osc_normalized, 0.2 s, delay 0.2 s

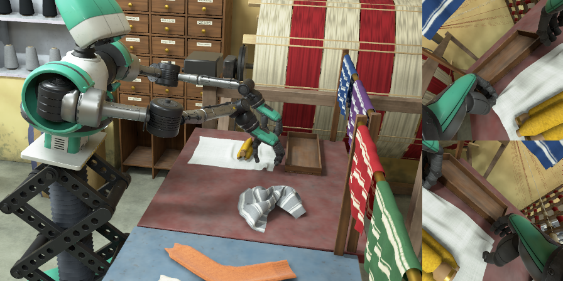R 652 119 834, 4 1 -100, 100 1 4, 50, tips 15 14 124, 21 79 125, 4 79 125, -13 80 122, -27 82 110. L 671 325 836, 4 0 -100, -98 20 -4, 0, tips 14 -50 120, 21 -56 125, 5 -54 123, -13 -52 122, -28 -54 109. Base. Camera 563 -1357 1513, -7 92 -39, 100 9 3

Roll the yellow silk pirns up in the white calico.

[0.006, 0.000, -0.020, -0.003, -0.006, 0.000, -0.04, 0.000, 0.000, 0.000, 0.000, 0.000, 0.000, 0.000, 0.000, 0.000, 0.000, 0.000, 0.000, 0.000, 0.000, 0.000, 0.000, 0.000, 0.000, 0.000, 0.000, 0.000, 1.00, 0.000, 0.000, 0.000, 0.000, 0.000, 0.000, 0.000, 0.000, 0.000, 0.000, 0.000, 0.000, 0.000, 0.000, 0.000, 0.000, 0.000, 0.000]
